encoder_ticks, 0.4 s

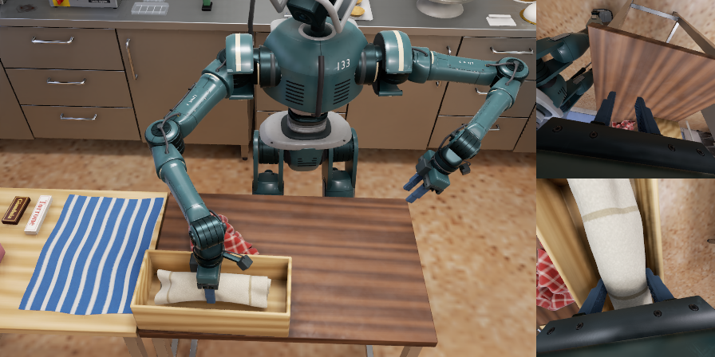R joints 81 37 -84 63 -98 87 -59, 585 -293 120, 0 -1 -100, 100 -10 0, 62. L joints 75 83 -85 126 -74 67 -58, 328 249 148, -4 -47 -88, 100 -8 -1, 35. Torso joints 471. Base. Camera 1245 -200 1171, -69 4 -72, 5 100 1
2965,2474,1095,2767,937,3042,1379,62,2897,2993,1081,3478,1210,2807,1388,35,471,0,0,2048

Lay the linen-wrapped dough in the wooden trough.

2912,2465,1083,2751,920,2982,1376,60,2897,2994,1081,3478,1210,2806,1387,35,471,0,0,2048
